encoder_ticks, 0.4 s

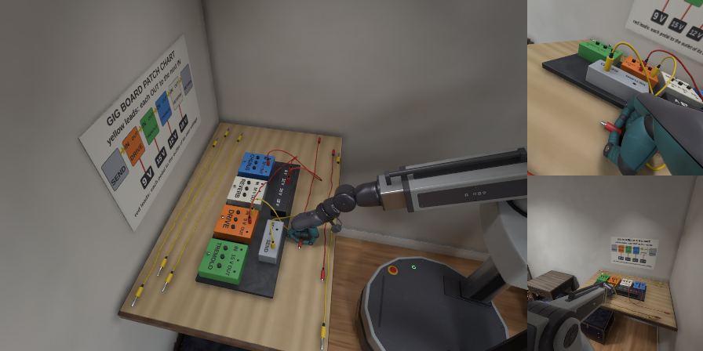R joints -10 66 42 22 -29 -7, 620 165 3, -3 28 -96, 99 11 0, 0, tips 19 37 103, 19 57 103, 6 33 79, -8 30 72, -17 31 63. Torso joints 695. Base. Camera 541 708 902, 24 -65 -72, -94 -34 -1
1935,2797,42,2301,1717,1969,0,19,37,103,19,57,103,6,33,79,-8,30,72,-17,31,63,695,0,0,2048

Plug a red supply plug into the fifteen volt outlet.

1934,2793,44,2304,1722,1967,0,19,48,98,21,46,97,7,32,73,-8,28,66,-16,31,59,694,0,0,2048
